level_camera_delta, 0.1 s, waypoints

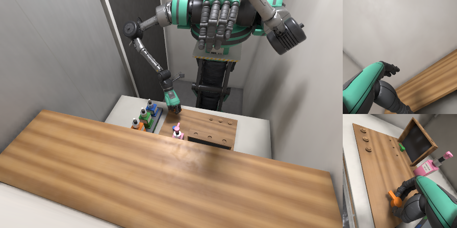R -33 803 663, 0 100 0, 39 0 -92, 19, tips 15 28 124, 24 63 125, 6 62 125, -10 40 60, -21 39 55. L 71 230 394, -14 87 -48, 24 50 83, 96, tips 15 12 123, 21 -106 124, 4 -106 125, -13 -107 122, -28 -104 102. Base. Camera 855, -6 78 62, 100 8 0

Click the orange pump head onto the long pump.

R500495501500500500486t500506499i500498499m501497499r500500499l501501499 L500500500500500500500 B500500499
